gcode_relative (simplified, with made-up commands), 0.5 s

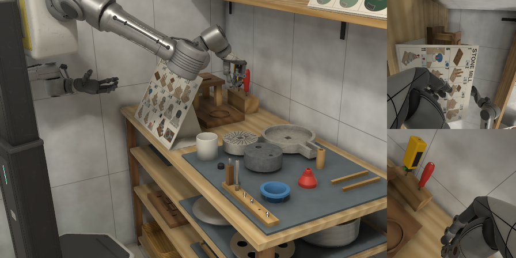R 667 -327 1000, -1 0 -100, 100 -9 -1, 1, tips 17 41 135, 26 57 136, 7 60 136, -11 45 66. L 295 62 1035, 20 -85 49, -84 11 53, 104, tips 9 10 133, 25 -112 135, 6 -113 135, -11 -113 131. Base. Camera -582 -1577 1520, 59 72 -37, 76 -65 -3

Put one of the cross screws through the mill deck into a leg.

T1 G91 G1 X58.9 Y101.5 Z-1.6 A0.3 B0.3 C15.6 S0.0
T2 G91 G1 X0.2 Y0.3 Z-0.1
